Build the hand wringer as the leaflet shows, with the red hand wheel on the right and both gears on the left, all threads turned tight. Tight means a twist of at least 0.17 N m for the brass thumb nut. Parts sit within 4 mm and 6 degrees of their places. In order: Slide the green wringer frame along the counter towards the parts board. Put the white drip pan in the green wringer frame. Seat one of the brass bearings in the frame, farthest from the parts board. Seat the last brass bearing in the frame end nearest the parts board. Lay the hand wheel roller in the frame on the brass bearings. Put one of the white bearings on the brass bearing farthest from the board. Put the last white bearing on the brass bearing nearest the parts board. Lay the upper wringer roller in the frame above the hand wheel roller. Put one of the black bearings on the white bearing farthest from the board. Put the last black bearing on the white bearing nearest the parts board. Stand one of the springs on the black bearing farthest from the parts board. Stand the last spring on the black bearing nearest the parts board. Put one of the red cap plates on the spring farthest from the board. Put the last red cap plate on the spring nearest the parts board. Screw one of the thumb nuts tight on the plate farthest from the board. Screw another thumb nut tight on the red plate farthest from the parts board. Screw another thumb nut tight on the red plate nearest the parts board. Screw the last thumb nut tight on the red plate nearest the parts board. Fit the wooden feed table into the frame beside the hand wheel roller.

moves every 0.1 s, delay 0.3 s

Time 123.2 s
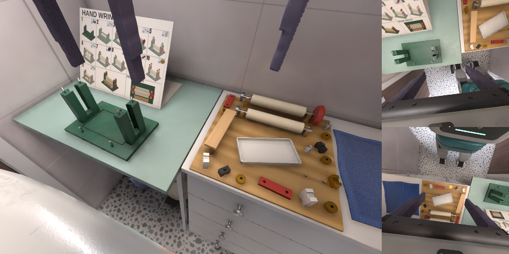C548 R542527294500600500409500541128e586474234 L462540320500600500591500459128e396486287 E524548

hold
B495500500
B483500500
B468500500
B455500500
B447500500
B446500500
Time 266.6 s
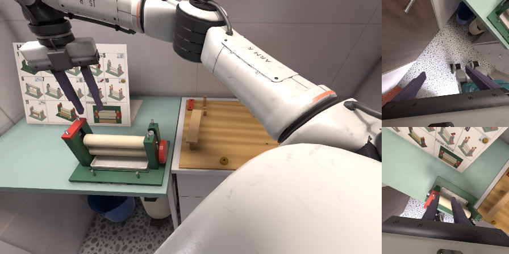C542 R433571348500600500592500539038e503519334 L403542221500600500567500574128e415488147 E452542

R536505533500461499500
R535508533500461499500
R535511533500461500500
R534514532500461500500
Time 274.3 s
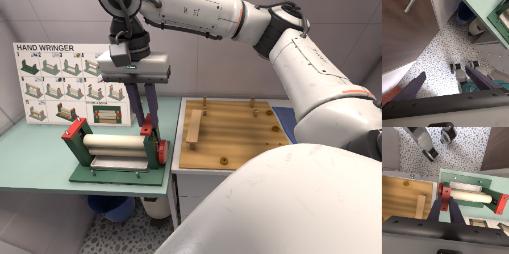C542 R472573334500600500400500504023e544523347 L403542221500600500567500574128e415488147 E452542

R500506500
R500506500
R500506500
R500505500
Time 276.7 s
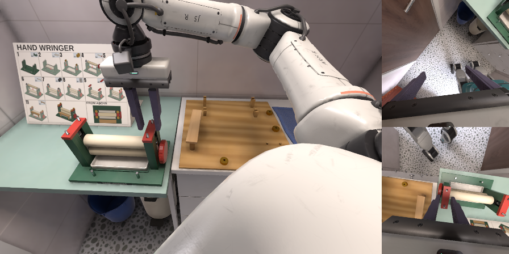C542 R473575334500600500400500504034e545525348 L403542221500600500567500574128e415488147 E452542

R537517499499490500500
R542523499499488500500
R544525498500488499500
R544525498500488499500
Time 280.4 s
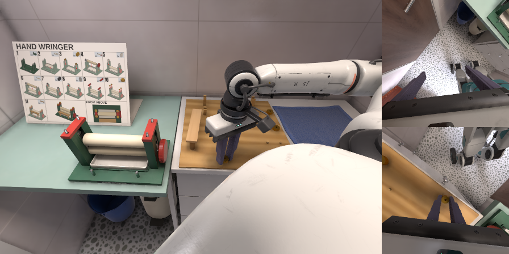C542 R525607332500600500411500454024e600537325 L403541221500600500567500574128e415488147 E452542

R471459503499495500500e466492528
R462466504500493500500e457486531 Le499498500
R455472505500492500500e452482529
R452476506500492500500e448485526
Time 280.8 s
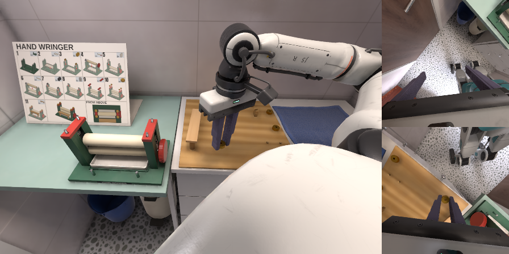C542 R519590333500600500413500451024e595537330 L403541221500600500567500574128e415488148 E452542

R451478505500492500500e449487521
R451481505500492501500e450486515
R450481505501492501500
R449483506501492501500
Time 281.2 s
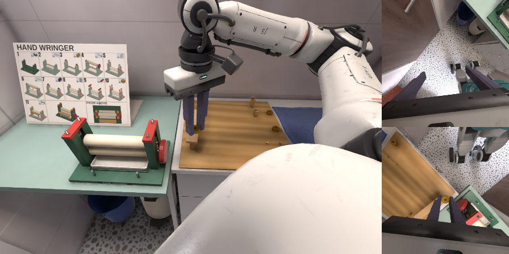C542 R500578335500600499419500441024e575531342 L403542221500600500567500574128e415488147 E452542

R449486506501491501500
R449489506500491501500e453484498
R448491506501492501500e454481494
R447493507501492501500e453485491
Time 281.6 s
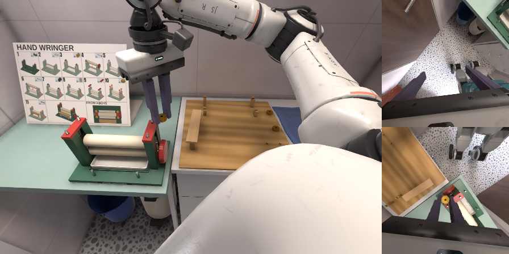C542 R478570337501600499427500431024e552525347 L403542221500600500567500574128e415488147 E452542

R447495506501491501500
R447498507501491501500
R446500507501492502500
R447500507501492502500
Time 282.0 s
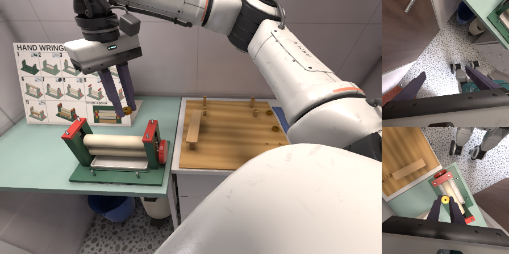C542 R455567340501600499437500422024e530519345 L403542221500600500567500574128e415488147 E452542

R450501507501493501500
R458503506
R468506505
R481511504501498501500
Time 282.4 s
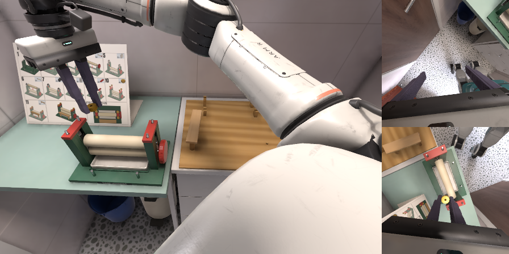C542 R432566342500600499447499415024e507517336 L403542221500600500567500574128e415488147 E452542

R492514503501495501500
R498510502
hold
hold
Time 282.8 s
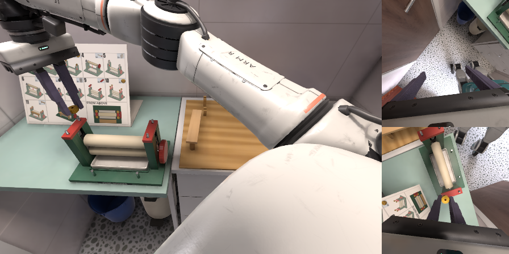C542 R421570343500600499451500413024e491518324 L403542221500600500567500574128e415488148 E452542

R500500500
hold
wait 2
R500501500
R500503501
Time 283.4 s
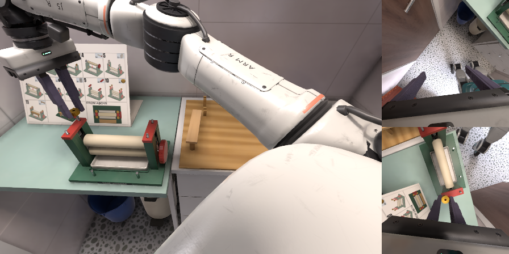C542 R420571343500600500452500412024e492520325 L403542221500600500567500574128e415488147 E452542

R500504501
R500505500
R500506500
R501506500
R501506500
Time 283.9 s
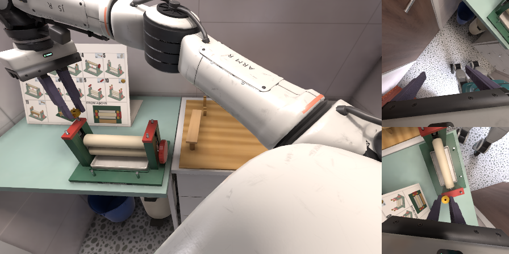C542 R420572343500600500452500412024e492520325 L403542221500600500567500574128e415488147 E452542

R500505500
R500503500
R500500500
hold
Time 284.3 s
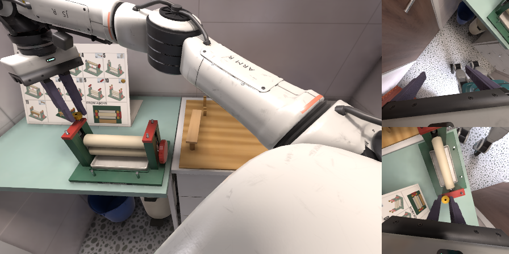C542 R420575343500600500452500412024e493521327 L403542221500600500567500574128e415488147 E452542

hold
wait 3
R500500501500524500500
R500500501500549500500
R500500501500558500500
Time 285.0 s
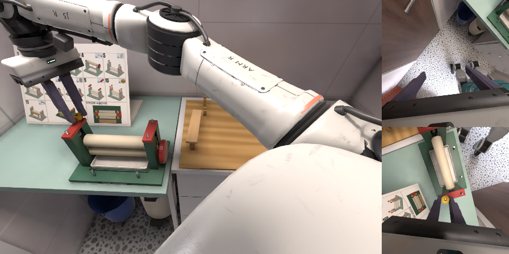C542 R420575343500600500452500412024e493522327 L403542221500600500567500574128e415488147 E452542

R500500501500558500500
R500500500500558500500
R500500500500558500500
R500500500499558500500
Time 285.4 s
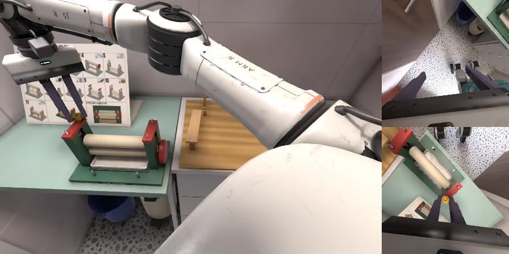C542 R420575343500600500412500452024e492522327 L403542221500600500567500574128e415488147 E452542

R500500500499559500500
R500500500500559500500
R500500500500558500500
R500500500500558500500
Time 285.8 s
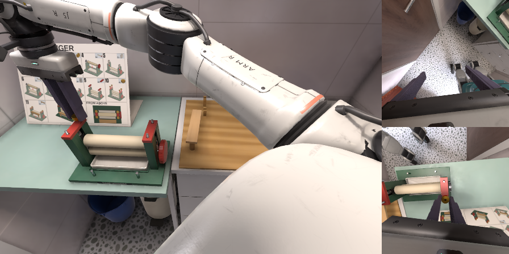C542 R421575343500600500407500536024e493521327 L403542221500600500567500574128e414488147 E452542

R500500501500559500500
R500500501500559500500
R499500501500558500500
R499500501500558500500
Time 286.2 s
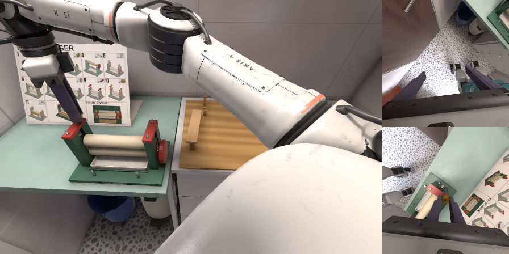C542 R421575343500600500469500595024e493521327 L403542221500600500567500574128e414488147 E452542

R499500501500559500500
R499500501500559500500
R500500501500558500500
R500500501500558500500
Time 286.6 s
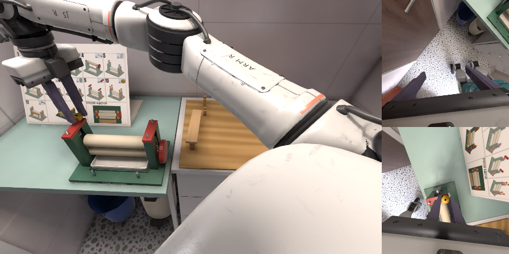C542 R421576343500600500553500585024e493521327 L403542221500600500567500574128e414488147 E452542

R500500501500559500500
R500500501500559500500
R500500501500558500500
R500500501500558500500e500495499
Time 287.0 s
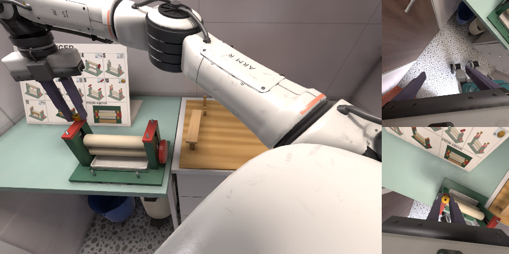C542 R421576343500600500599500514024e493520326 L403542221500600500567500574128e415488147 E452542

R500500501500559500500
R500500501500559500500
R500500501500554500510
R500500501500534500500
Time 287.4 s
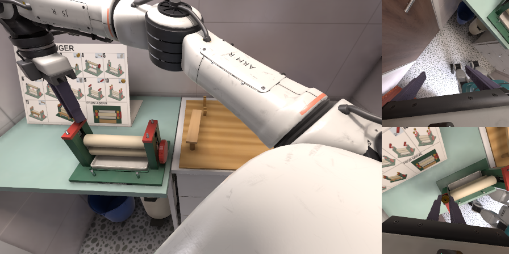C542 R420576343500600500574500433024e493519326 L403542221500600500567500574128e415488147 E452542

hold
R500500501500502500500
hold
hold
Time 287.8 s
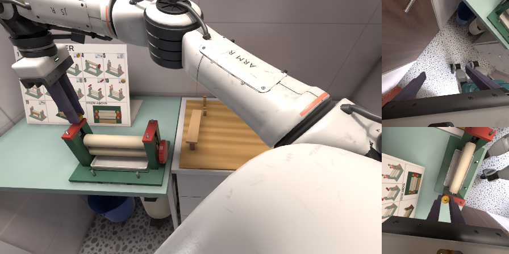C542 R420576343500600500510500400024e493518326 L403542221500600500567500574128e415488147 E452542

hold
hold
R500500499500475500500
R500500499500450500500
R501501500500442500500
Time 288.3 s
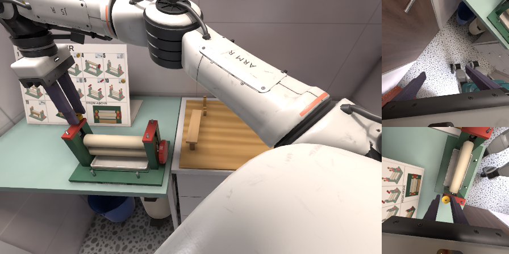C542 R420576343500600500508500400034e493518326 L403542221500600500567500574128e415488147 E452542

R501501500500441500500
R500500500500441500500
R500500500501441500500
R500500499501441500500
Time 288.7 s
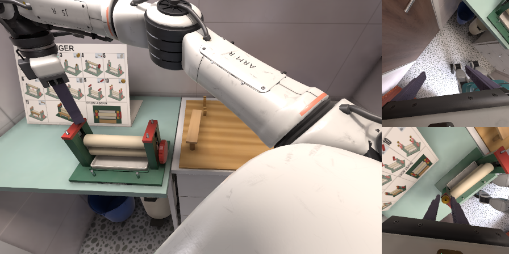C542 R421576343500600500570500428034e493519326 L403542221500600500567500574128e415488147 E452542

R500500500500440500500
R500500500500440500500
R500500500500441500500
R500500500500441500500
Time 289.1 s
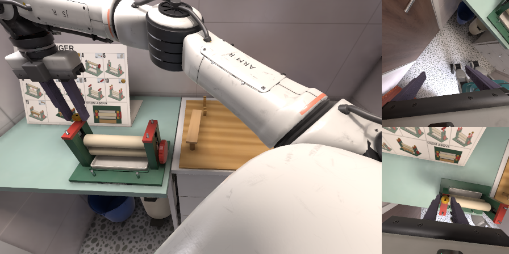C542 R421576343500600500600500509034e493520326 L403542221500600500567500574128e415488147 E452542

R500500500500441500500
R500500500500441500500
R500500500500441500500
R500500500500441500500
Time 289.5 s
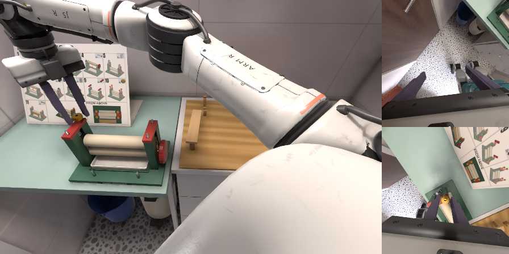C542 R421576343500600500555500583034e493520327 L403542221500600500567500574128e415488147 E452542

R500500500500441500500
R500500500500441500500
R500500500500441500500
R499500500500441500500
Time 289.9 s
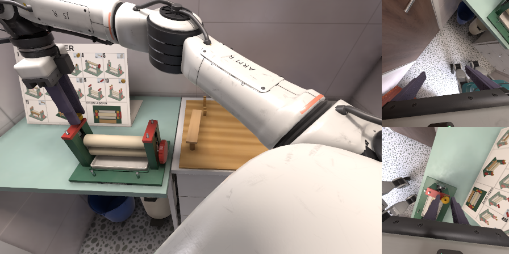C542 R421576343500600500470500595034e493521327 L403542221500600500567500574128e415488147 E452542

R499500500500440500500
R500500500500440500500
R500500500500441500500
R500500500500441500500
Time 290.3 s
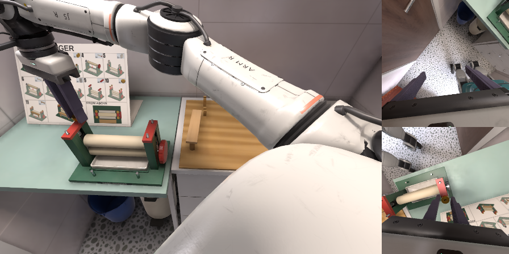C542 R420576343500600500407500537034e493522327 L403542221500600500567500574128e415488147 E452542

R500500500500441500500
R500500500500441500500
R500500500501445500478
R500500500501466500500
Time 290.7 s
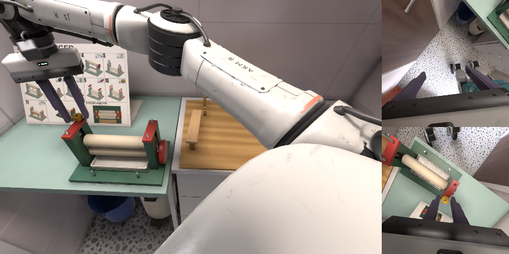C542 R420576343500600500413500450034e493522327 L403542221500600500567500574128e415488147 E452542

R500500500500488500500
hold
hold
hold
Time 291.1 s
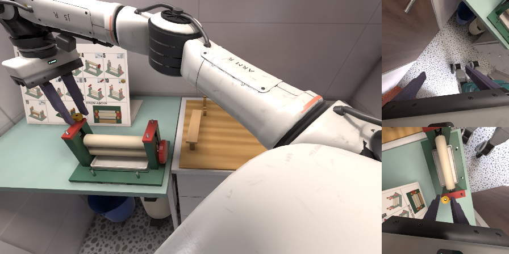C542 R420576343500600500459500409030e493522327 L403542221500600500567500574128e415488147 E452542

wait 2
R500501500500524500500
R500501500500549500500
R500501500500559500500
R500501500500559500500
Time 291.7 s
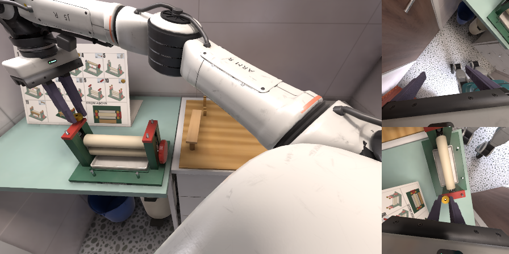C542 R420576343500600500456500410022e493522327 L403542221500600500567500574128e415488147 E452542

R500501500499559500500
R500501500499559500500
R500501500500559500500
R500501500500559500500
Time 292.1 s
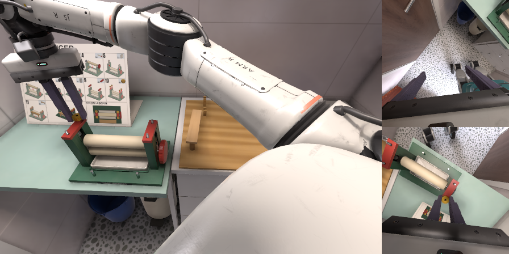C542 R420576343500600500403500476022e493522327 L403542221500600500567500574128e414488147 E452542

R500501500499559500500e501496499
R500501500500559500500
R499501500500560500500
R499501500500560500500
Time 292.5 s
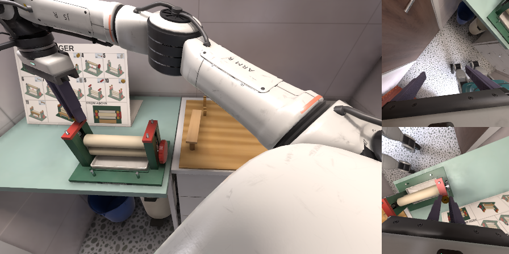C542 R421576343500600500420500560022e493522327 L403542221500600500567500574128e414488147 E452542

R499501500500559500500
R499501500500559500500
R499501500500559500500
R499501500500559501500
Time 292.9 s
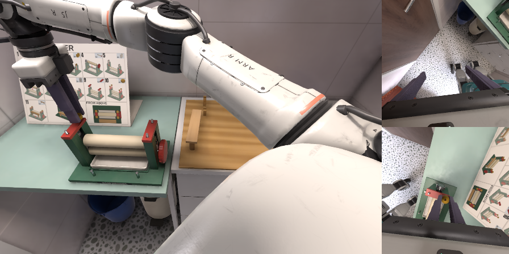C542 R420576343500600500497500600022e492520326 L403542221500600500567500574128e414488147 E452542

R499501500500559500500
R499501501500559500500
R499501501500559500500
R500501501500560500500
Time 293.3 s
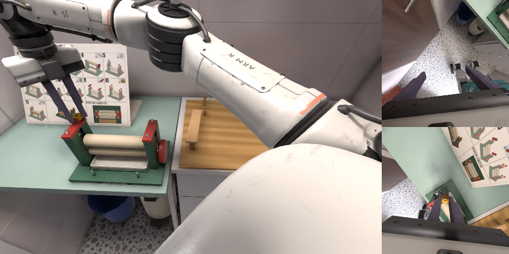C542 R421576343500600500575500566022e493520326 L403542221500600500567500574128e415488147 E452542

R500501501500560500500
R500501501500559500500
R500501501500559500500
R500501501500559500500
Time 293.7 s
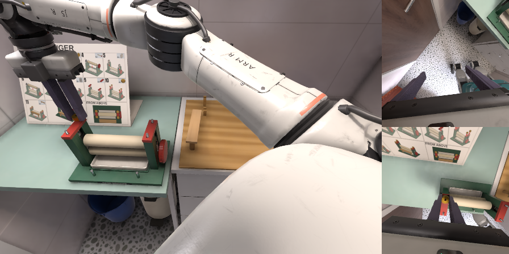C542 R420576343500600500598500483022e493519326 L403542221500600500567500574128e415488148 E452542

R500501501500559500500
R500501500500555500512
R500501500500535500500
R500501500500513500500
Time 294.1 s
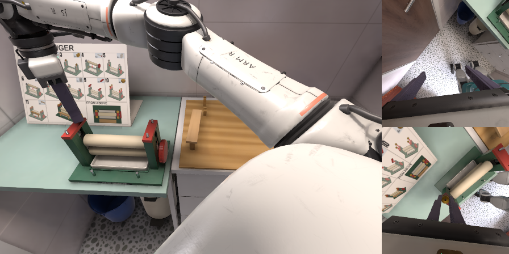C542 R420576343500600500549500413022e493519326 L403542221500600500567500574128e415488148 E452542

hold
hold
hold
hold
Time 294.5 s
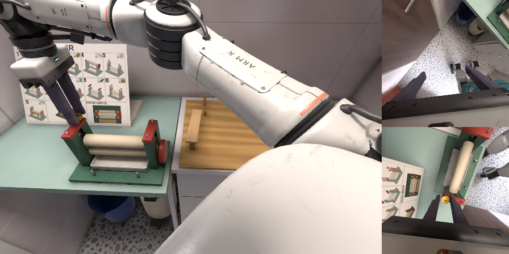C542 R420576343500600500508500400034e493519326 L403542221500600500567500574128e415488147 E452542

hold
R500500500500475500500
R500499500500450500500
R500499500500442500500
R500500500500441500500
R500500500500441500500
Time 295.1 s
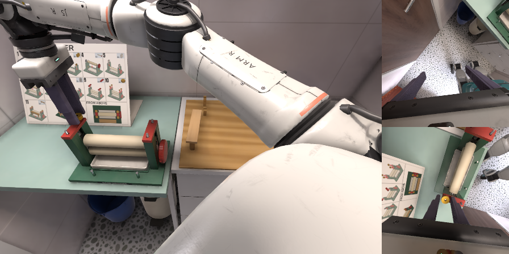C542 R420576343500600500523500403034e493519326 L403542221500600500567500574128e415488147 E452542

R500500500500441500500
R500500500500441501500
R500500500500440501500
R500499501501440500500
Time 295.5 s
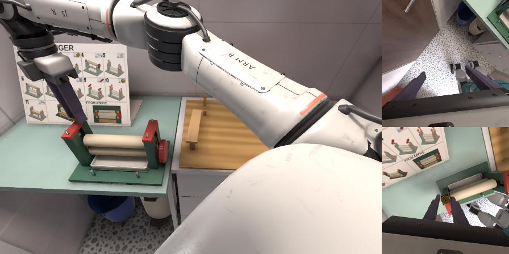C542 R421576343500600500590500456034e493520326 L403542221500600500567500574128e415488147 E452542

R500500500501441500500
R500500500500441500500
R500500500500441500500
R499500500500441500500
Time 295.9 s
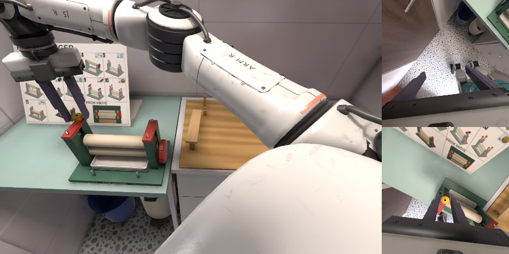C542 R421576343500600500590500543034e493520326 L403542221500600500567500574128e415488147 E452542

R500500500500441500500
R500500500500441500500
R500500500500441500500
R500500500500441500500
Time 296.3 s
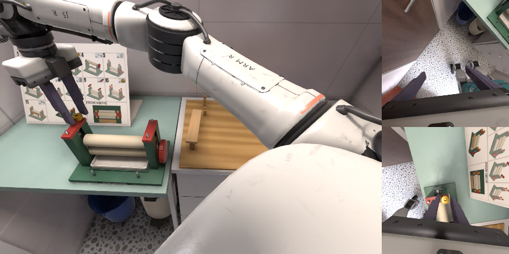C542 R420576343500600500524500597034e493521326 L403542221500600500567500574128e415488147 E452542

R500500500500441500500
R500500500500441500500
R500500500500441500500
R500500500500440500500
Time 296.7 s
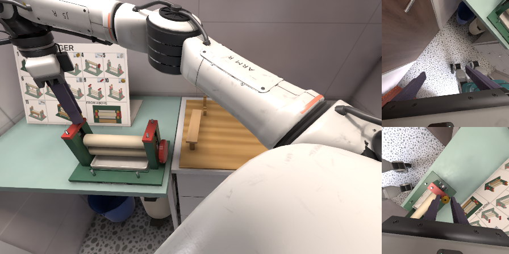C542 R420576343500600500440500580034e493521327 L403542221500600500567500574128e415488147 E452542

R500500500500440500500
R500500500500441500500
R500500500500441500500
R500500500500441500500
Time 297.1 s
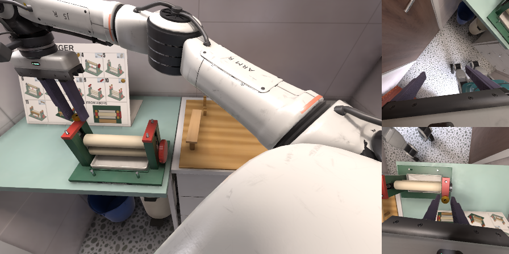C542 R420576343500600500400500503034e493522327 L403542221500600500567500574128e415488147 E452542

R500500500501445500478
R500501500501466500500
R500500500500488500500
R500500500
